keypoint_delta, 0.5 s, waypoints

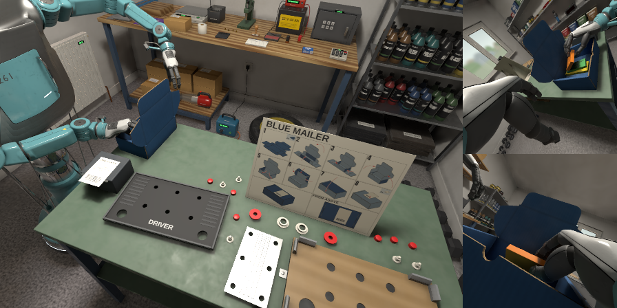R -308 653 748, 76 62 20, 65 -74 -16, 9, tips 15 34 124, 22 58 126, 5 59 125. L -237 579 1038, 8 98 -16, -47 18 87, 80, tips 15 1 124, 21 -94 126, 4 -94 126. Base. Camera 1540, 4 70 71, 100 -6 0

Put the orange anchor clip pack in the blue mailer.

R501505500506494499494507502t502506499i499496499m500498499 L500500500498501504502499496t500500500i500500500m500500500 B500500500
